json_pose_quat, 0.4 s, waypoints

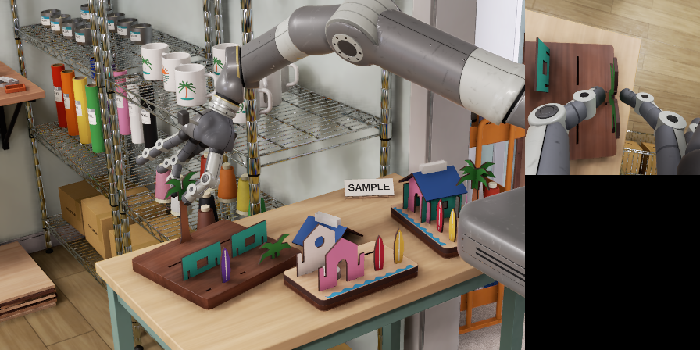R 725 389 137, -3 55 -83, 97 20 10, 18, tips 0 -21 175, 30 125 157, 0 20 178, -30 123 159. Camera -804 1005 837, 82 -43 -38, -48 -88 -4
{"arm": {"position": [0.725, 0.389, 0.137], "rotation": [0.188, -0.592, -0.753, -0.217], "gripper": 0.018, "thumb": [0.000, -0.021, 0.175], "index": [0.030, 0.125, 0.157], "middle": [0.000, 0.020, 0.178], "ring": [-0.030, 0.123, 0.159]}}

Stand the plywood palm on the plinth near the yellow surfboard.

{"arm": {"position": [0.725, 0.387, 0.137], "gripper": 0.008, "thumb": [0.000, -0.017, 0.176], "middle": [0.000, 0.013, 0.178], "ring": [-0.030, 0.125, 0.157]}}
